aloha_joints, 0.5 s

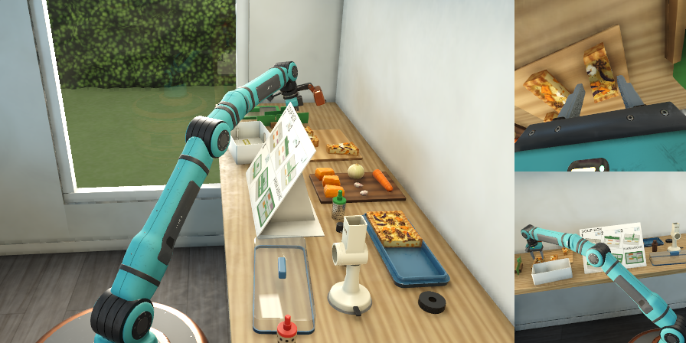R joints -89 44 41 -12 88 61, 130 1014 62, 22 12 -97, -47 88 0, 58. Base. Camera 899 -771 761, -43 80 -43, 88 48 1
[-1.550, 0.760, 0.718, -0.216, 1.534, 1.057, 0.53, 0.000, 0.000, 0.000]

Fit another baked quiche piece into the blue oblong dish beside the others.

[-1.550, 0.761, 0.737, -0.216, 1.517, 1.070, 0.53, 0.000, 0.000, 0.000]
